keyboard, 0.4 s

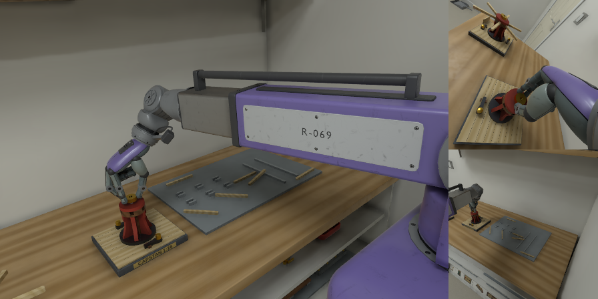R -249 365 661, 1 100 0, -92 1 -39, 20, tips 14 28 122, 24 63 123, 6 63 123, -8 30 72, -16 30 63. Base. Camera 498, -3 37 93, 100 7 0

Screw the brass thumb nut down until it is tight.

> e45 x15 thumb 1 4 -2 index 0 -3 -1 middle 0 -2 -1 ring 0 -1 -4 little 0 0 -2
